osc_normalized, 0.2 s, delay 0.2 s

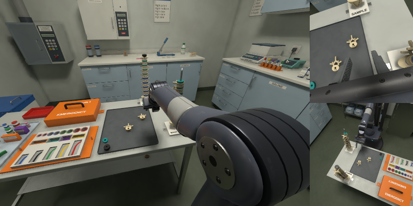R 565 34 165, 63 2 -77, 3 -100 0, 48. Base. Head -12 32. Camera 28 134 540, 83 -18 -53, -21 -98 0

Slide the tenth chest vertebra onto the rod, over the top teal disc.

[0.191, 0.088, -0.208, -0.002, 0.008, 0.010, 0.12, 0.000, 0.000, 0.000, 0.000, 0.000]
